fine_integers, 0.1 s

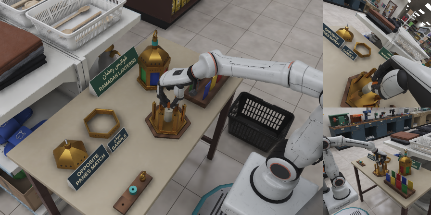R 557 1 127, 0 1 -100, 99 11 0, 7, tips 22 52 177, 34 81 178, 9 80 178, -14 61 79, -31 59 72. Base. Camera 155 743 1059, 34 -57 -75, -83 -56 5
55745,124,12725,-20931,-23311,-84,691,2196,5231,17682,3369,8077,17759,928,8026,17784,-1418,6150,7933,-3135,5919,7183,0,0,0

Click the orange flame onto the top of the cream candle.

55621,21,12170,-20916,-23339,-61,0,2281,6694,17238,3266,7465,17593,880,7254,17415,-1436,6184,7916,-3080,5918,7176,-11,0,1
